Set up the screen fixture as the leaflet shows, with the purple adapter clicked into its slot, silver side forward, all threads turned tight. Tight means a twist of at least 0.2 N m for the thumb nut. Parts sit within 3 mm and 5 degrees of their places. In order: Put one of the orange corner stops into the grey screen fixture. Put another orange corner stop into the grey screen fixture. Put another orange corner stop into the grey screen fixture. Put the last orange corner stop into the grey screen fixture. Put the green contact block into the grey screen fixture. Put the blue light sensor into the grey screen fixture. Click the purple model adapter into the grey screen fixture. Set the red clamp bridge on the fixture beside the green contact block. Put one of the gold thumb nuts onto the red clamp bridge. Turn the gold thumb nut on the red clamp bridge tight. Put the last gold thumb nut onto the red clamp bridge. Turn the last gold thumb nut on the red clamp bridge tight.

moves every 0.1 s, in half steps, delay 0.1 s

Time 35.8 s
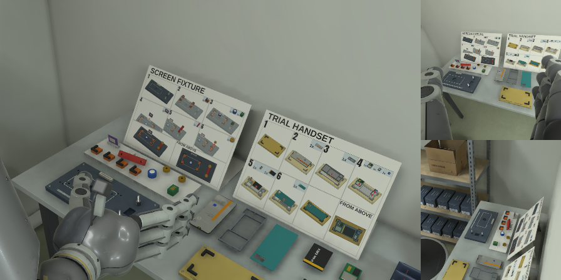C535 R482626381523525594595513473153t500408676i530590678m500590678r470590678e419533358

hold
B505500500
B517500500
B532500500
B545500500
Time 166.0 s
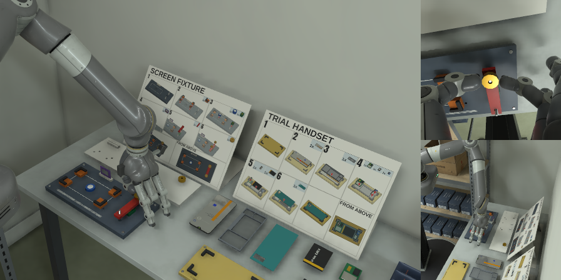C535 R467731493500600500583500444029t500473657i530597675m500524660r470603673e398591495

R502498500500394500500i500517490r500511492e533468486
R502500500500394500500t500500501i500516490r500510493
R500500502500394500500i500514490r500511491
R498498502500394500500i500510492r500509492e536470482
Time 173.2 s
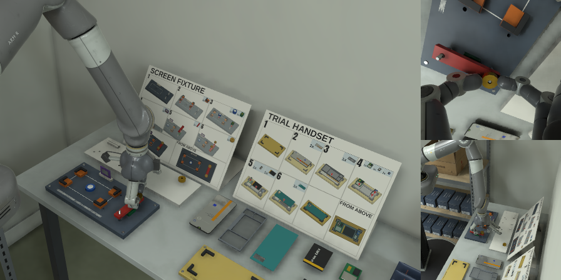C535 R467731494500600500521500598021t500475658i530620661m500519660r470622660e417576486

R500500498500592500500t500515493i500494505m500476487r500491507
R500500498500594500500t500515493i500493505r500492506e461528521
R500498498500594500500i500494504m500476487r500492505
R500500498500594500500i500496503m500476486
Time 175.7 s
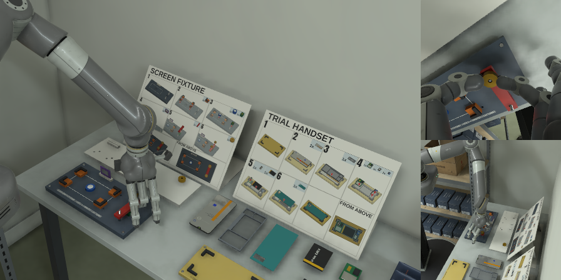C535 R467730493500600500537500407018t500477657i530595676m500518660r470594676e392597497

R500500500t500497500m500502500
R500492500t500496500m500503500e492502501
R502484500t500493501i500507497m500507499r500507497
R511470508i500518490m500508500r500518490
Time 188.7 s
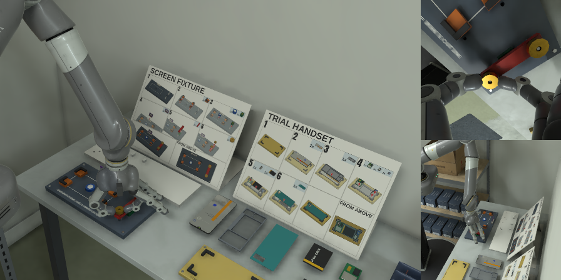C535 R456731477500600500599500516020t500476657i530617664m500519659r470622659e404578490

R500498500500590500500t500512495i500495504m500483492r500492506
R500498500500594500500i500495503r500492506
R500500500500596500500i500496503r500492505e478518510
R500500498500596500500r500492505
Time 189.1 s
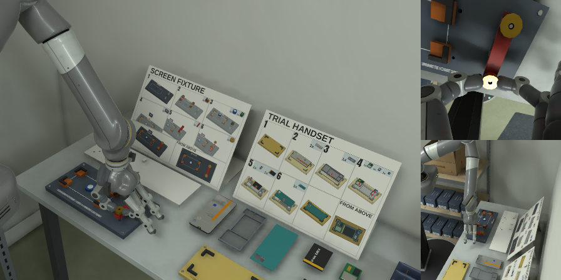C535 R456730477500600500587500451019t500477658i530608670m500519659r470612667e399582492

R500500498500596500500i500501499r500492505
R500500498500596500500r500492505
R500500498500596500500t500511494r500492504
R500500498500596500500r500492504
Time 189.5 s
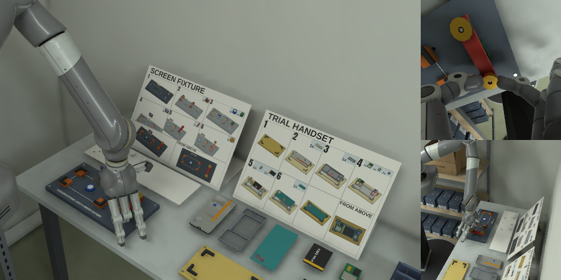C535 R456731477500600500531500405019t500477658i530604673m500518659r470602673e396585493

R500500498500596500500e478518508
R498500500500596500500
R498498500500596500500
R498498500500596500500
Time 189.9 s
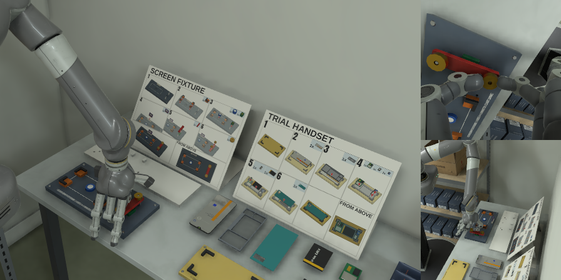C535 R456731477500600500459500409019t500477657i530603673m500519659r470596676e391588495

R500500498500596500500
R500500500500596500500
R498498500500596500500
R500498500500590500500
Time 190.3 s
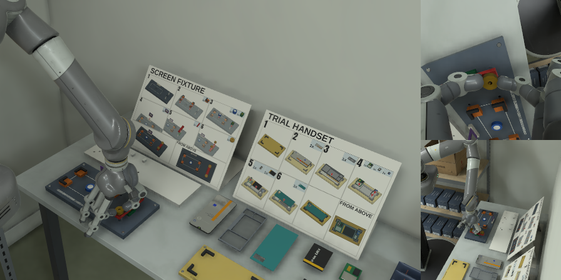C535 R456731477500600500408500461018t500477657i530603673m500519659r470596676e388591496

R500500500500578500500
R500498500500546498500
R500498500500516498500
R498498498500502500500
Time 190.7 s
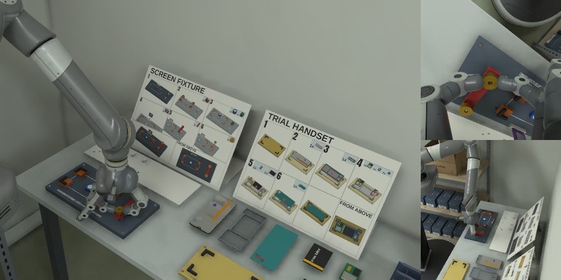C535 R456731477500600500400500507018t500477657i530603673m500519659r470596676e386593496

Re496504501
hold
hold
R500500500500494500500t500509495i500504498m500487494r500499500
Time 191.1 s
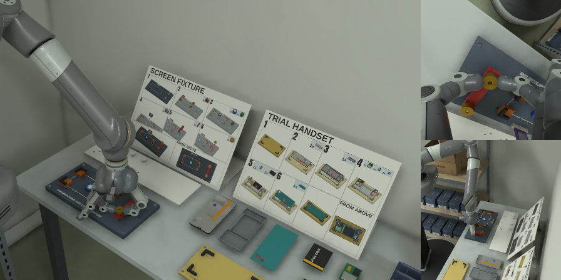C535 R456731477500600500400500507018t500477657i530603673m500519659r470596676e386594496

R500500498500484500500t500503498i500501499m500495498
R498498498500460500500t500499500i500499500m500501500r500501500
R498498498500436500500t500498500i500499501m500502500r500501500
R500500498500420500500t500497500m500503500
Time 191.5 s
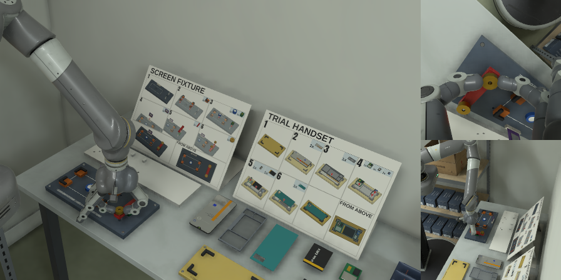C535 R455730477500600500401500485022t500475658i530603673m500520660r470596676e388592496

R500500500500410500500t500497500m500503500
R500500500500406500500i500502499m500503500r500503498
R500500500500404500500e511488496
R502500500500404500500i500511493r500515492
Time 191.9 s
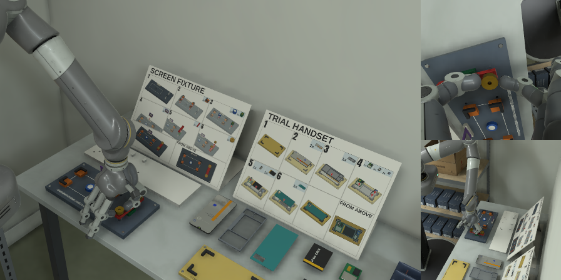C535 R455731477500600500434500425028t500472658i530605672m500524660r470597675e391589495

R502498500500406500500t500501500i500508494m500501500r500520488
R502498498502406500500i500513490r500519488
R500500498502404500500i500509493r500513490e515486495
R502500498500404500500r500508494
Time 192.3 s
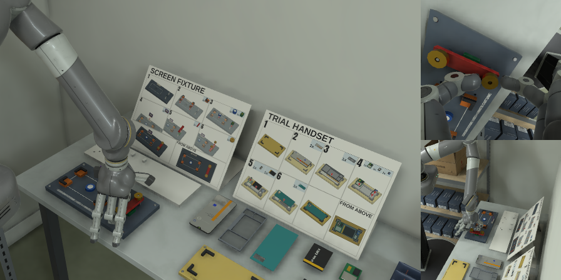C535 R456730477500600500501500400029t500473658i530613667m500525660r470619662e395586494

R500500502500406500500i500505496
R500500502500406500500i500505496r500505496
R502500500500406500500i500505496
R500500500500406500500i500505496
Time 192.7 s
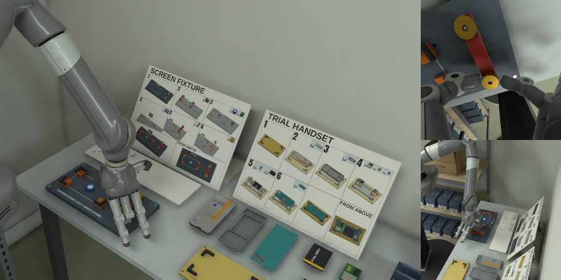C535 R456730477500600500568500426029t500473658i530619662m500525660r470623659e399582492

R500500500500406500500i500505496
R500498500500404500500e516488493
R500498500500406500500
R500500502500412500500
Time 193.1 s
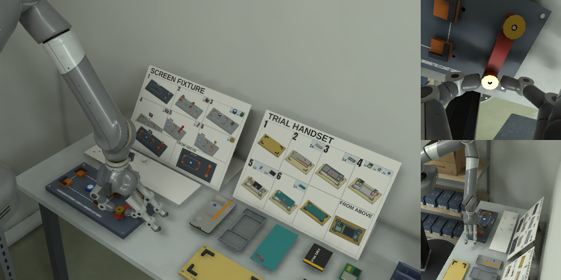C535 R456730477500600500600500491029t500473658i530624658m500525660r470625657e403579490

R500500500500422500500
R500500500500454500500
R500500500
R500500500500498500500
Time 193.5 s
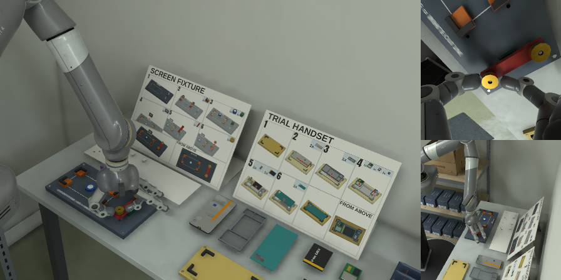C535 R456730477500600500593500536029t500473658i530625657m500525660r470625657e405577489

hold
hold
R500500500500504500500t500504500m500496500
R500500500500506500500t500505500m500495500
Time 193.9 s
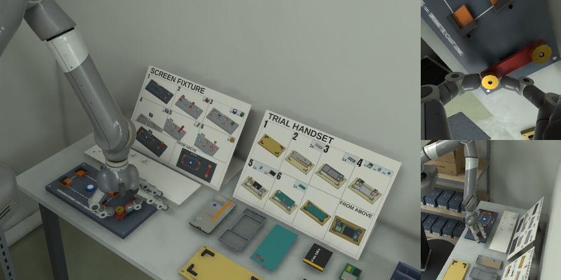C535 R456730477500600500593500537029t500473658i530625657m500525660r470625657e406577489

R500500500500508500500m500495500
R500500500500516500500t500499500m500499500
R502500500500534500500t500503498i500497502m500493497r500498502
R502500500500552500500t500508496i500494505m500487493r500494505
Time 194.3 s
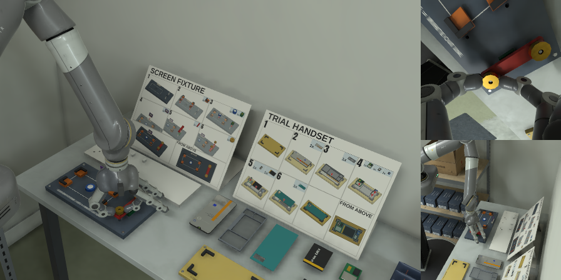C535 R456730477500600500597500526023t500475658i530624657m500521660r470625657e405578489

R500500500500572500500t500512494i500493506m500483490r500493506
R500500500500588500500i500492506m500485491r500492506e475518512
R500498500500596500500t500512495i500492506m500483492r500492506
R500498500500598500500i500492506r500492506
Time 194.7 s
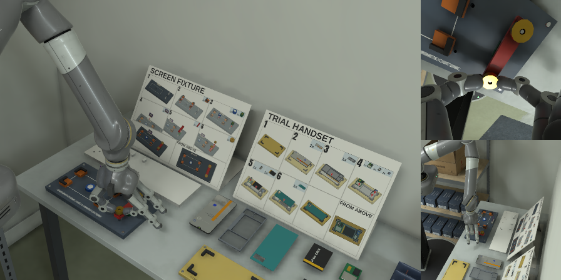C535 R456731477500600500595500468019t500477657i530615664m500519658r470616664e400581491

R500498500500596500500i500492505r500492505
R500498498500594500500t500511494i500492505r500492505
R500500498500596500500i500492505r500492505
R500500498500596500500i500492505r500492505e478518508
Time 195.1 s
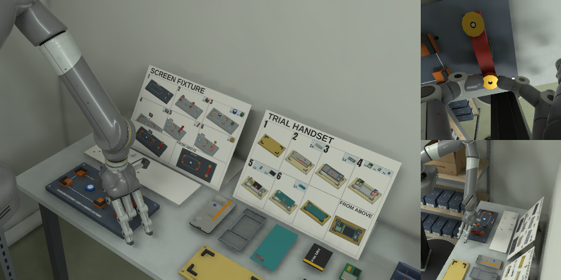C535 R456731477500600500548500412018t500477658i530606671m500519659r470606671e396584493

R500498498500596500500
R500498498500596500500
R500500498500596500500
R500498498500596500500
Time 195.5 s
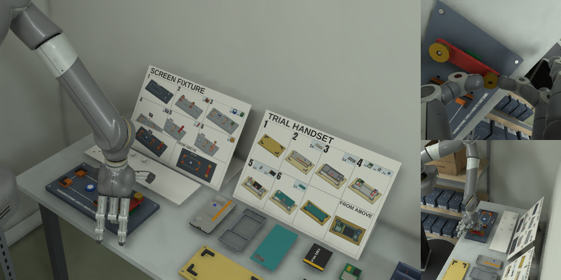C535 R456731477500600500476500403018t500477658i530599675m500519659r470600675e392588494

R500498500500596500500
R500500500500596500500
R498498500500596500500
R498498500500596500500e479518506
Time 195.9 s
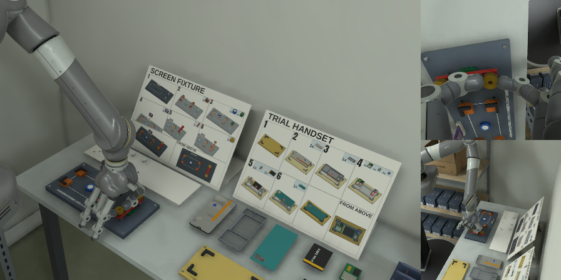C535 R456731477500600500417500444018t500477658i530599675m500519659r470600675e389591495

R500498500500590500500
R498498500500578498500
R498498498500546498500
R498498498500516500500
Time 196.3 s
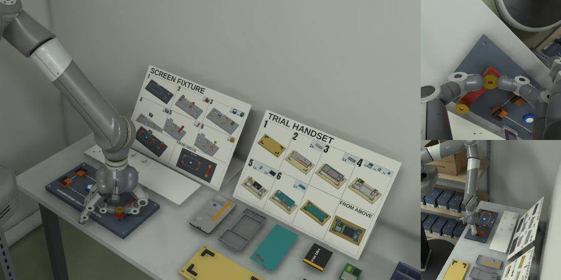C535 R456731477500600500400500504018t500477658i530599675m500519659r470600675e386594496

hold
hold
R498498498500492500500t500509496m500487494
R498498498500482500500t500503498m500495498
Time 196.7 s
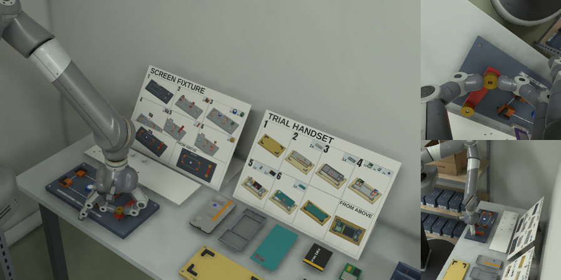C535 R456731477500600500400500507018t500477658i530599675m500519659r470600675e386594496

R498498498500460500500t500499500m500501500
R498500498500436500500t500498500m500502500
R500500498500418500500t500497500m500503500
R500500500500408500500t500497500m500503500
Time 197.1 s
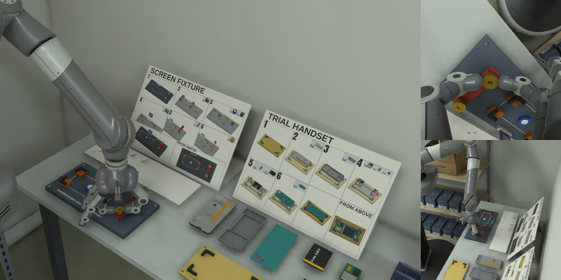C535 R456731477500600500405500470023t500475658i530599675m500521660r470600675e388591496

R500500500500406500500t500497499e511488496
R500500500502406500500
R500498500502406500500t500499500i500512493m500502500r500511493
R502498498500406500500t500501501i500518488r500518488
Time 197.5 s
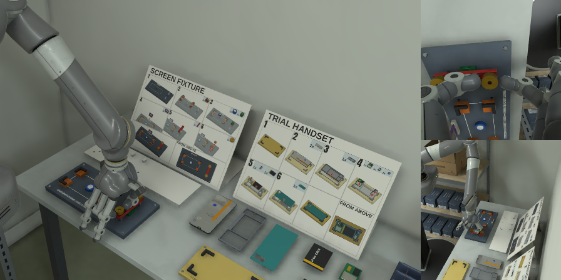C535 R455731477500600500448500414029t500472657i530599675m500523660r470600675e392588495

R502500498500404500500i500518487r500519487
R500500502500404500500t500501500i500513490r500514490e511488496
R502500500500406500500i500509493r500508493
R500500500500406500500r500504496
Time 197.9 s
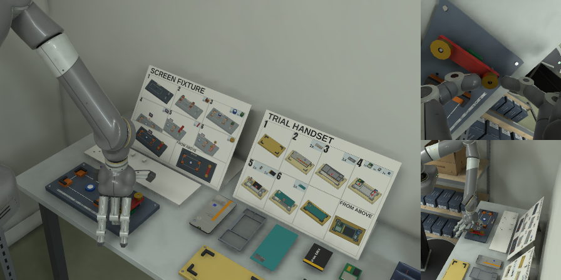C535 R456730477500600500520500402029t500473658i530620661m500525660r470622660e395585493

R502500500500406500500i500503497r500504497
R502500500500406500500r500503497
R500500500500406500500r500504496
R500498500500404500500r500502498e516486493
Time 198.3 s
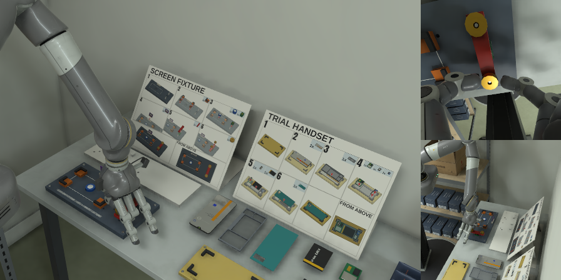C535 R456731477500600500580500440029t500473658i530624657m500525660r470623659e400581492

R500498500500404500500
R500500500500406500500
R500500500500412500500
R500500502500422500500
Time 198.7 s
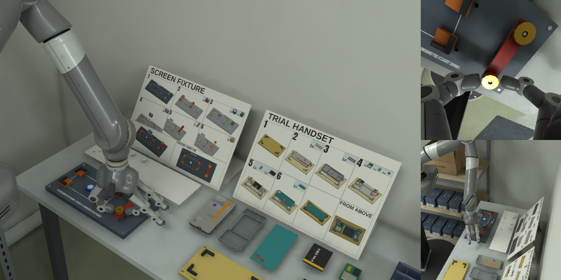C535 R456730477500600500600500508029t500473658i530624657m500525660r470625657e404578490

R500500500500454500500
hold
hold
hold
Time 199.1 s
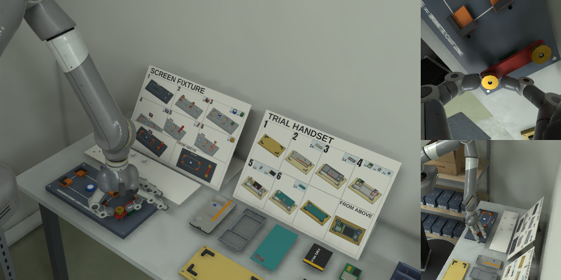C535 R456731477500600500593500536029t500473658i530624657m500525660r470625657e406577489

R500500500500502500500t500505500m500495500
R500500500500504500500
R500500500500510500500m500495500
R500500500500516500500t500499500m500499500
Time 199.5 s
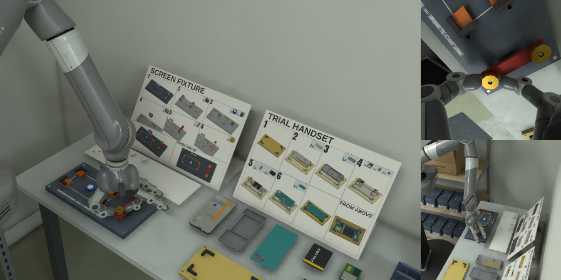C535 R456731477500600500594500534023t500475658i530624657m500522660r470625657e405577489

R502500500500532500500t500503498i500497503m500493496r500497502
R502500500500552500500t500508496i500495505m500486493r500493506
R500500500500574500500t500511494i500493506m500482490r500492506e478516510
R498500500500590500500i500492506m500484492r500492506
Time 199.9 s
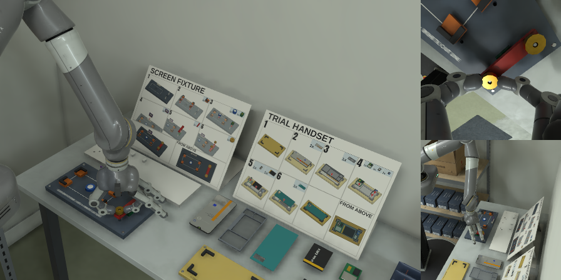C535 R456731477500600500600500503019t500476658i530622660m500518659r470620661e403579490

R498498500500594500500t500512495i500492506m500483492r500492506
R500498500500596500500t500512495i500492506r500492505
R498498500500596500500i500492505r500492505
R500498500500596500500i500492505m500483491r500492505e478518508
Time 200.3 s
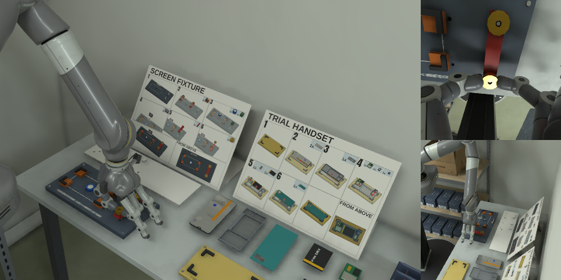C535 R456731477500600500576500436018t500477657i530611668m500518659r470610668e398583492

R500500500500596500500i500492505r500492504
R500500500500596500500i500492505r500492504
R498500500500596500500i500493504r500493504
R498498500500596500500
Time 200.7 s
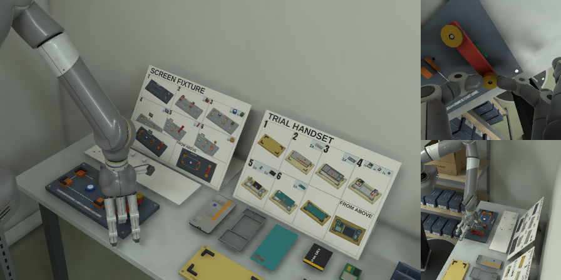C535 R456731477500600500513500401018t500477658i530601674m500519660r470600673e394586494

R500498500500596500500r500495503
R500500500500596500500
R498500500500596500500
R498498500500596498500
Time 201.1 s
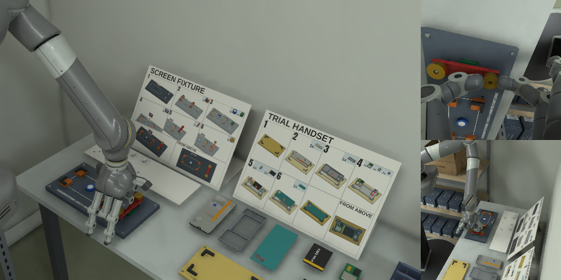C535 R456731477500600500443500418018t500477658i530599675m500518660r470595676e391589495

R500498500500596498500e477518506
R500500500500596500500
R500500500500590500500
R500498500500578500500
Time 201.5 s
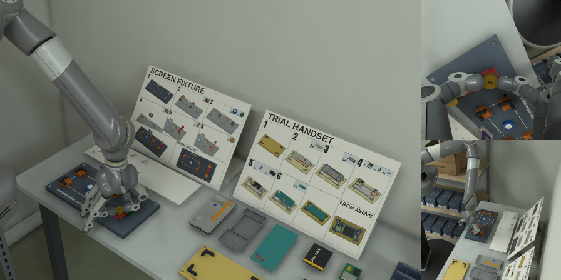C535 R456731477500600500402500478018t500477658i530599675m500518660r470595676e387593496

R500498500500546500500
R500498500500516500500
hold
hold
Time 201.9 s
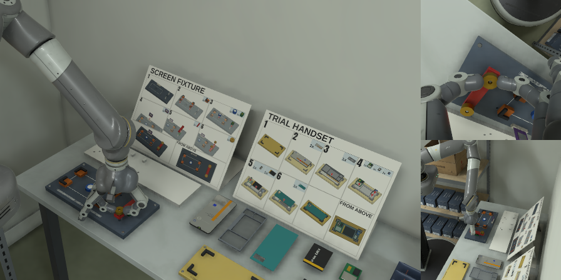C535 R456731477500600500400500507018t500477658i530599675m500518660r470595676e386594496

hold
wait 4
R498496500500494498500t500506497i500499500m500491496
R498496500500484498500t500500499i500499500m500499500
R500498500500462500500t500499500i500501500m500501500
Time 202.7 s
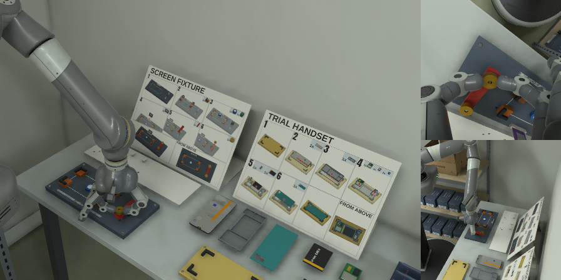C535 R455730477500600500400500501020t500476658i530597675m500519660r470595676e386593496

R500498498500438500500t500498500i500501500m500502500
R500498498500420500500t500497499m500503499e513488496
R500500498500408500500t500496499m500503499
R500500500500404500500m500503499
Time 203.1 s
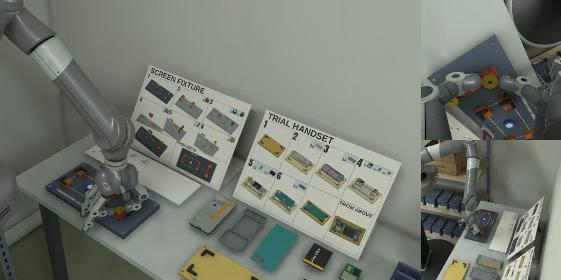C535 R456730477500600500411500454026t500473658i530599675m500522660r470595676e388591496

R500500500500406500500t500499500i500503498r500504498
R500500500500406500500i500514492r500516491e511488496
R502500498500406500500t500501501i500516490m500501501r500520489
R502500498500404500500i500514491r500520488
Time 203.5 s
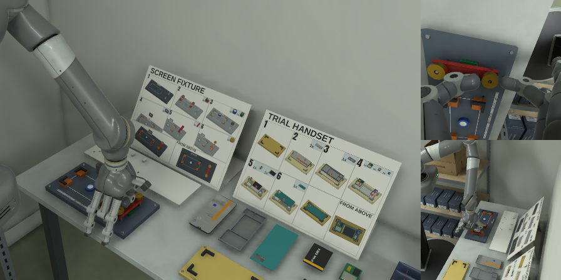C535 R456730477501600500474500404030t500472658i530612668m500524660r470609669e392587494

R502500500500404500500t500501500r500514490
R500500500500406500500i500507495r500508493
R500498500500406500500
R500498500500406500500i500505496r500504496
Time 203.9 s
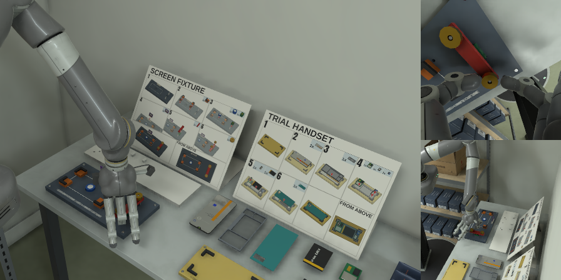C535 R456730477501600500545500411030t500472658i530618663m500525660r470620661e396584493

R502500500500406500500i500507494
R500500502500404502500r500503497e515490495
R500500502500406500500
R500500500500406500500
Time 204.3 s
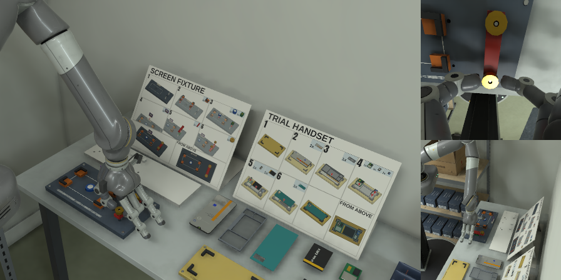C535 R456730477500600500593500464030t500473658i530624658m500525660r470619662e400581491

R500500500500406500500r500503497
R502498500500410500500r500503497
R500500500498422500500r500503497
R500500500498454500500r500503497
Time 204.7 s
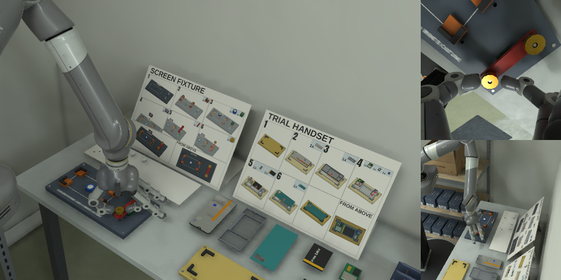C535 R456730477500600500595500530030t500473658i530625657m500525660r470617664e405577489

hold
Rr500505496
hold
Rr500506495
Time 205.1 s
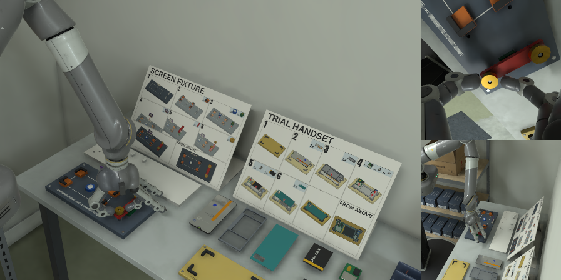C535 R456730477500600500593500536030t500473658i530625657m500525660r470619662e405577489

Rr500505496
Rr500504496
R500502500
Rr500502498
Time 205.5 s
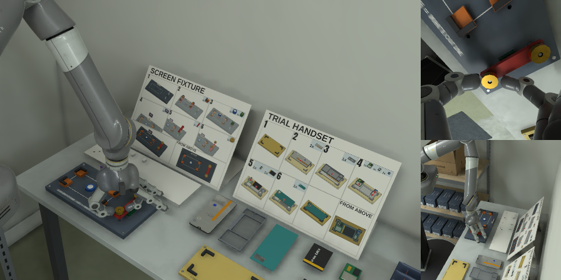C535 R456730477500600500593500536030t500473658i530625657m500525660r470623658e405577489

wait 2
Rt500505500m500495500
R500500500500504500500
R500500500500508500500t500501500m500495500
R500500500502516500500t500498500m500498500
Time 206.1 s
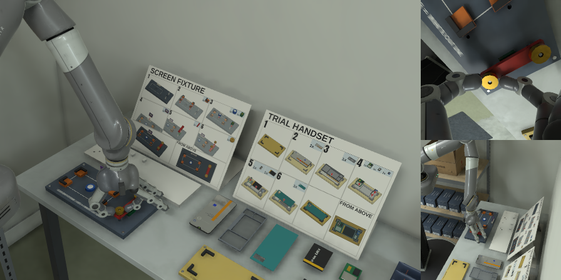C535 R456730477500600500594500534023t500475658i530625657m500522660r470625657e405577489

R500500500502534500500t500503498i500499501m500493497r500497502
R500500498500552500500t500509496i500495504m500487493r500493506
R500500498500572500500t500512494i500491507m500482489r500492506
R498500498500590500500i500492506m500484491r500492506e475518512
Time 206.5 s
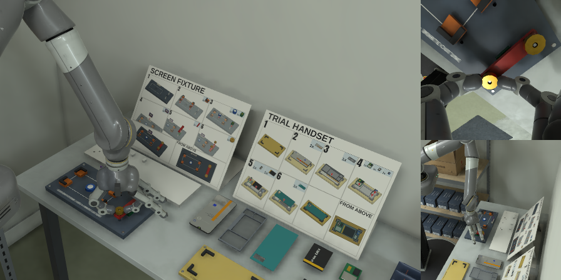C535 R456731477500600500600500503019t500476657i530621660m500519659r470620661e403579490

R500498498500596500500t500511495i500492506m500482491r500492506
R498498500500596500500i500492505r500492505
R498498498500596500500i500492505r500492505
R498498498500596500500i500492505r500492505
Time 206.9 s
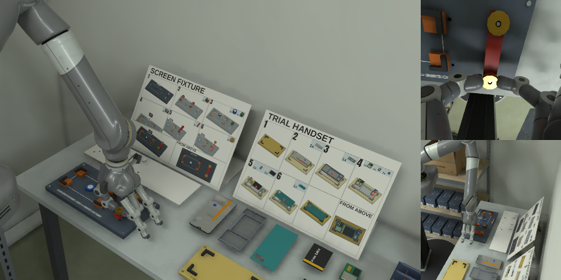C535 R456731477500600500576500435018t500477657i530610668m500518659r470610668e398583492

R498498500500596500500i500492505r500492505e476518508
R498498500500596500500i500492505r500492504
R498498500500596500500i500492504r500492504
R498500500500596500500i500494503r500493503
